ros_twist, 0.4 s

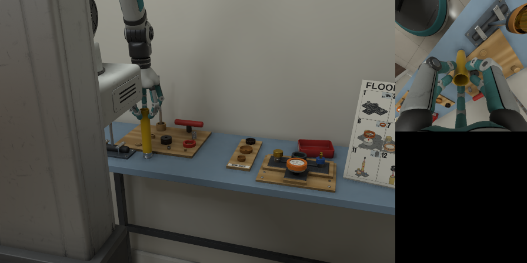R 539 57 919, 0 0 -100, 98 -22 0, 40, tips 0 -28 147, 26 -8 146, 16 23 146, -16 22 147, -27 -8 146. Base. Camera -592 -443 1356, 89 26 -38, 27 -96 -2

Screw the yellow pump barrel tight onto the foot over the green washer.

twist: {linear: {x: 0.001, y: 0.000, z: -0.066}, angular: {x: 0.00, y: 0.00, z: 0.00}}
gripper: {position: 0.040}
thumb: {thumb_x: 0.000, thumb_y: 0.000, thumb_z: 0.000}
index: {index_x: 0.000, index_y: 0.000, index_z: 0.000}
middle: {middle_x: 0.000, middle_y: 0.000, middle_z: 0.000}
ring: {ring_x: 0.000, ring_y: 0.000, ring_z: 0.000}
little: {little_x: 0.000, little_y: 0.000, little_z: 0.000}
cmd_vel: {linear: {x: 0.000, y: 0.000}, angular: {z: 0.000}}
